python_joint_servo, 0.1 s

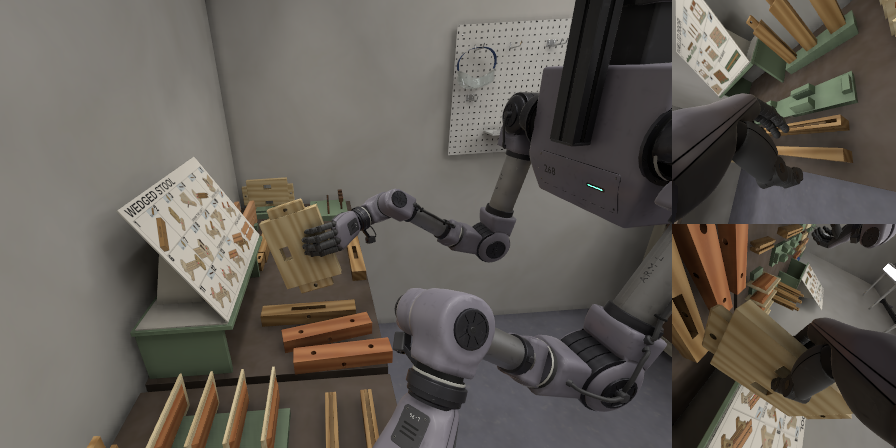R joints 5 2 119 41 -51 -111, 594 -200 1004, 96 -12 -24, 14 99 5, 18, tips 15 30 124, 22 63 126, 5 63 125, -12 62 122, -31 62 109. L joints 19 3 104 -27 -95 17, 509 376 947, -14 22 -97, -85 -52 1, 56, tips 15 -11 124, 24 -82 126, 5 -82 125, -14 -82 122, -36 -83 109. Torso joints 624. Base. Camera 593 604 1416, -8 -91 -40, -99 11 -5
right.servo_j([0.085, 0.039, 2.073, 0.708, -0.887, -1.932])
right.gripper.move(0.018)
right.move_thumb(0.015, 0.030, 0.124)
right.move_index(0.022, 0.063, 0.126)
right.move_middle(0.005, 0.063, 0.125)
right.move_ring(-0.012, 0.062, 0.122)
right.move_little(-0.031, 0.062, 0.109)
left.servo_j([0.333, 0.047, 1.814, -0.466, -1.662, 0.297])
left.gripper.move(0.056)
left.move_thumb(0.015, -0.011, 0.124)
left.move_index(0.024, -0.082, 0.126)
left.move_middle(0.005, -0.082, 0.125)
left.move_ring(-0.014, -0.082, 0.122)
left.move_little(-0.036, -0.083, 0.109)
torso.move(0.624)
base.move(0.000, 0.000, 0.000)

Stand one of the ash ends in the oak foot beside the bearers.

right.servo_j([0.049, 0.030, 2.035, 0.854, -0.802, -2.209])
right.gripper.move(0.003)
right.move_thumb(0.017, 0.061, 0.111)
right.move_index(0.021, 0.045, 0.119)
right.move_middle(0.005, 0.055, 0.122)
right.move_ring(-0.012, 0.058, 0.120)
right.move_little(-0.035, 0.061, 0.109)
left.servo_j([0.333, 0.047, 1.814, -0.465, -1.661, 0.298])
left.gripper.move(0.057)
